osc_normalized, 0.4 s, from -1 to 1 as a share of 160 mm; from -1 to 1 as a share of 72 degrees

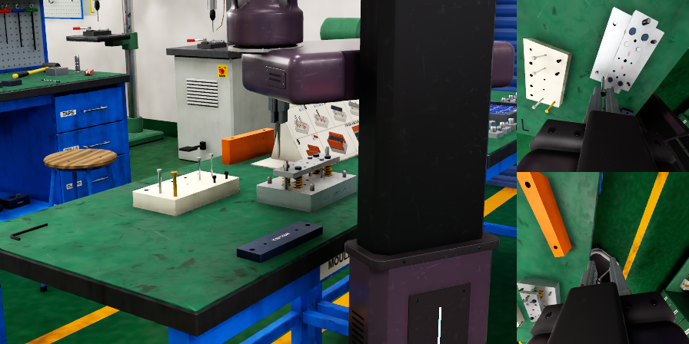R 329 -453 179, 1 0 -100, -63 -78 -1, 26. L 379 16 194, 1 1 -100, -76 -65 -1, 10. Base. Camera -1123 713 487, 89 -38 -25, -40 -92 -2

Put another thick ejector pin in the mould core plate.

[0.000, 0.000, 0.000, 0.000, 0.000, 0.000, 0.45, -0.057, -0.147, 0.023, 0.000, 0.000, 0.000, 1.00, 0.000, 0.000, 0.000]
